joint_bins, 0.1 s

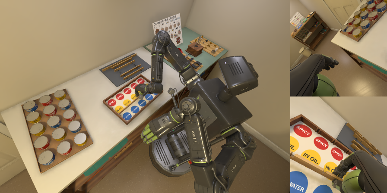R joints -40 135 33 136 78 -88 145, 362 -314 55, 1 -5 -100, 39 -92 5, 2, tips 15 37 124, 23 53 125, 6 54 125, -10 40 60, -20 38 56. L joints 101 19 -61 109 71 -115 80, 425 29 246, 0 0 -100, -100 0 0, 96, tips 15 12 123, 21 -106 124, 4 -106 125, -13 -107 122, -28 -104 102. Torso joints 340. Base. Camera 626 220 851, -31 -52 -80, -92 37 12

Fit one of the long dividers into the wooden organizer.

127 128 128 128 127 128 129 0 128 128 128 128 128 128 128 128 128 128 128 128 128 128 128 128 128 128 128 128 128 128 255 128 128 128 128 128 128 128 128 128 128 128 128 128 128 128 128 128 128 128
